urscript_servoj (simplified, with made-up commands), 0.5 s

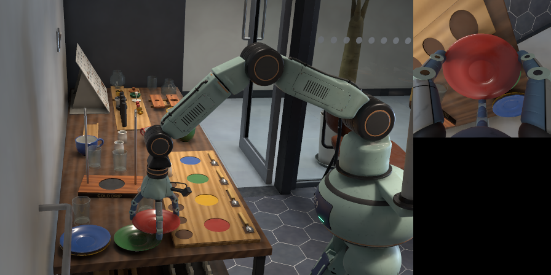R joints -7 54 75 -1 45 -30, 598 74 62, 1 0 -100, 79 61 1, 131, tips 0 -76 148, 64 37 148, -62 36 148. Torso joints 304. Base. Camera 600 1340 834, -10 -92 -37, -99 9 5
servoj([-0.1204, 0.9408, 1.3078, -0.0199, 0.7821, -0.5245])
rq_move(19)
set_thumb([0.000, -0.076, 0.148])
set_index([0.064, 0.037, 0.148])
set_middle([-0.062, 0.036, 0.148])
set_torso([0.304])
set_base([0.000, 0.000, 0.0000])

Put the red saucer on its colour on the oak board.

servoj([-0.0864, 0.7508, 1.7935, -0.0302, 0.4954, -0.5864])
rq_move(46)
set_thumb([0.000, -0.059, 0.151])
set_index([0.045, 0.023, 0.152])
set_middle([-0.045, 0.024, 0.152])
